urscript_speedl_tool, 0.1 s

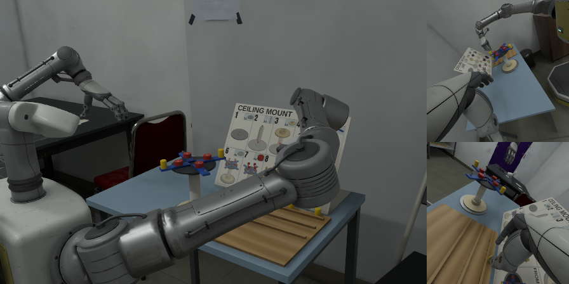R 197 485 1113, -1 100 0, -69 -1 73, 17, tips 15 27 134, 16 73 135, 7 47 80, -11 44 71. L -411 376 1430, 0 100 0, -93 0 38, 104, tips 6 35 118, 25 -136 118, 7 -137 118, -12 -138 114. Base. Camera 611, -1 31 95, 100 5 0

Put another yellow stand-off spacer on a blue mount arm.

speedl(in_tool([-0.133, -0.156, 0.142, 0.00, 0.00, 0.00]), a=5) # right
rq_move(215) # right
set_thumb([0.000, 0.000, 0.000]) # right
set_index([0.000, 0.000, 0.000]) # right
set_middle([0.000, 0.000, 0.000]) # right
set_ring([0.000, 0.000, 0.000]) # right
speedl(in_tool([0.000, 0.000, 0.000, 0.00, 0.00, 0.00]), a=5) # left
rq_move(0) # left
set_thumb([0.000, 0.000, 0.000]) # left
set_index([0.000, 0.000, 0.000]) # left
set_middle([0.000, 0.000, 0.000]) # left
set_ring([0.000, 0.000, 0.000]) # left
set_base([0.000, 0.000, 0.00])
